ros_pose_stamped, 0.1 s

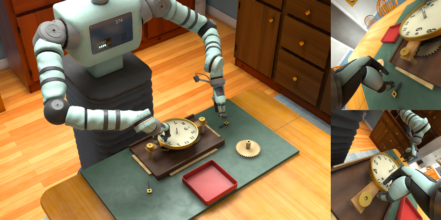R 429 -14 103, 0 0 -100, -17 99 0, 14, tips 12 21 105, 13 58 106, 6 37 62. L 423 276 97, 0 1 -100, -94 34 0, 12, tips 12 -22 104, 13 -57 105, 6 -36 62. Base. Camera 1453 -682 1264, -64 43 -63, 58 81 -3
right_pose: {position: {x: 0.4290, y: -0.0139, z: 0.1034}, orientation: {x: -0.084, y: 0.997, z: 0.000, w: 0.001}}
right_gripper: {position: 0.0144}
right_thumb: {thumb_x: 0.0123, thumb_y: 0.0206, thumb_z: 0.1047}
right_index: {index_x: 0.0126, index_y: 0.0585, index_z: 0.1056}
right_middle: {middle_x: 0.0057, middle_y: 0.0367, middle_z: 0.0624}
left_pose: {position: {x: 0.4228, y: 0.2761, z: 0.0967}, orientation: {x: -0.575, y: 0.818, z: 0.003, w: 0.003}}
left_gripper: {position: 0.0116}
left_thumb: {thumb_x: 0.0124, thumb_y: -0.0225, thumb_z: 0.1042}
left_index: {index_x: 0.0127, index_y: -0.0570, index_z: 0.1049}
left_middle: {middle_x: 0.0057, middle_y: -0.0362, middle_z: 0.0617}
base: {forward: 0.0000, left: 0.0000, turn_left: 0.000}

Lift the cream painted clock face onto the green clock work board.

right_pose: {position: {x: 0.4293, y: -0.0140, z: 0.1033}, orientation: {x: -0.084, y: 0.997, z: 0.000, w: 0.001}}
right_thumb: {thumb_x: 0.0124, thumb_y: 0.0197, thumb_z: 0.1047}
right_index: {index_x: 0.0122, index_y: 0.0581, index_z: 0.1056}
right_middle: {middle_x: 0.0056, middle_y: 0.0366, middle_z: 0.0622}
left_pose: {position: {x: 0.4158, y: 0.2343, z: 0.1202}, orientation: {x: -0.420, y: 0.907, z: 0.002, w: -0.002}}
left_gripper: {position: 0.0136}
left_thumb: {thumb_x: 0.0121, thumb_y: -0.0202, thumb_z: 0.1042}
left_index: {index_x: 0.0125, index_y: -0.0582, index_z: 0.1050}
left_middle: {middle_x: 0.0056, middle_y: -0.0363, middle_z: 0.0619}
base: {forward: 0.0001, left: 0.0000, turn_left: 0.000}
